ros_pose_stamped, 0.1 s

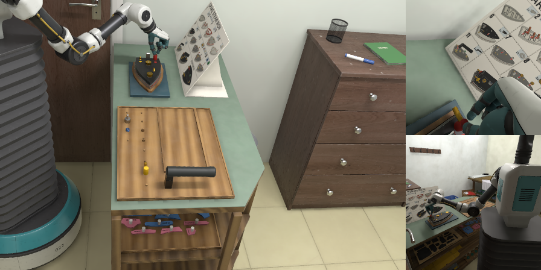R 598 -282 97, 0 0 -100, 97 -26 0, 0, tips 15 37 124, 16 57 126, 6 44 75, -10 40 66, -22 39 60. Base. Camera -718 -1360 979, 68 40 -61, 59 -80 13
pose: {position: {x: 0.5975, y: -0.2823, z: 0.0972}, orientation: {x: -0.793, y: -0.609, z: 0.000, w: 0.003}}
gripper: {position: 0.0000}
thumb: {thumb_x: 0.0150, thumb_y: 0.0372, thumb_z: 0.1244}
index: {index_x: 0.0160, index_y: 0.0567, index_z: 0.1256}
middle: {middle_x: 0.0065, middle_y: 0.0438, middle_z: 0.0747}
ring: {ring_x: -0.0095, ring_y: 0.0399, ring_z: 0.0662}
little: {little_x: -0.0215, little_y: 0.0390, little_z: 0.0600}
base: {forward: 0.0000, left: 0.0000, turn_left: 0.000}

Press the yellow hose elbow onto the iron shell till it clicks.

pose: {position: {x: 0.5971, y: -0.2819, z: 0.0984}, orientation: {x: -0.793, y: -0.609, z: 0.000, w: 0.003}}
thumb: {thumb_x: 0.0150, thumb_y: 0.0376, thumb_z: 0.1243}
index: {index_x: 0.0159, index_y: 0.0566, index_z: 0.1259}
middle: {middle_x: 0.0065, middle_y: 0.0438, middle_z: 0.0740}
ring: {ring_x: -0.0098, ring_y: 0.0400, ring_z: 0.0662}
little: {little_x: -0.0212, little_y: 0.0390, little_z: 0.0604}
base: {forward: -0.0001, left: 0.0000, turn_left: 0.000}
